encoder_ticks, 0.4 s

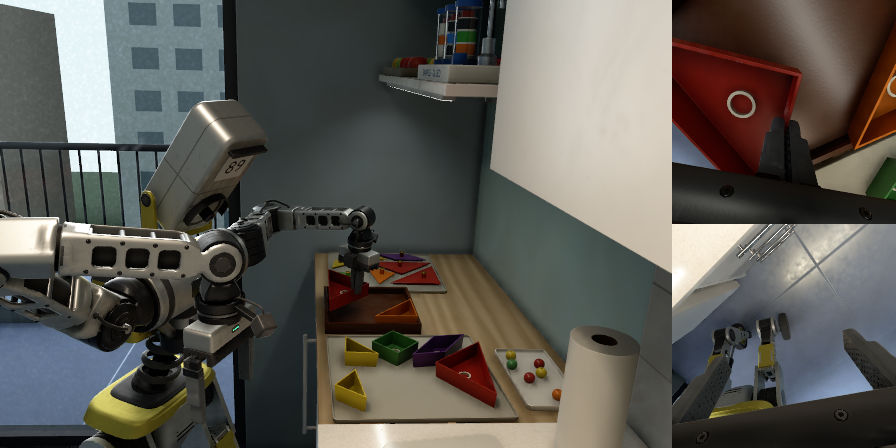R joints -9 130 29 124 -48 81 -136, 312 -254 235, 0 0 -100, 0 -100 0, 110. L joints 100 114 -93 116 -92 100 -108, 227 517 93, -5 2 -100, 94 -34 -5, 2. Torso joints 420. Base. Camera 736 -854 697, -37 89 -27, 92 39 2
1950,3526,2378,3464,1499,2965,505,110,3186,3340,990,3363,1002,3189,817,2,420,0,0,2048

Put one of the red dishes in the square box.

1950,3525,2378,3464,1499,2965,505,110,3151,3343,926,3365,972,3098,820,0,420,0,0,2048
